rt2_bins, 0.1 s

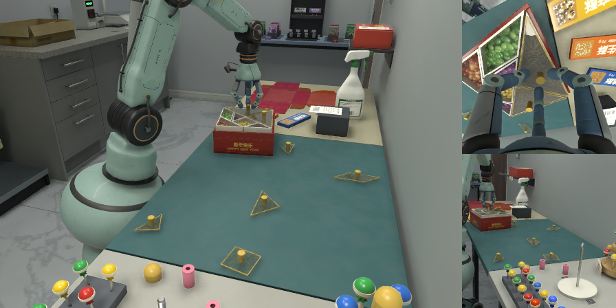R 310 271 127, 0 -1 -100, 94 35 0, 34, tips 0 -25 147, 21 12 146, -22 12 147. Base. Camera 194 -974 537, 4 90 -44, 100 -5 0

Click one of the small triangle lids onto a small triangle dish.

0 131 126 134 128 128 130 191 128 128 128 128 128 128 128 128 128 128 128 128
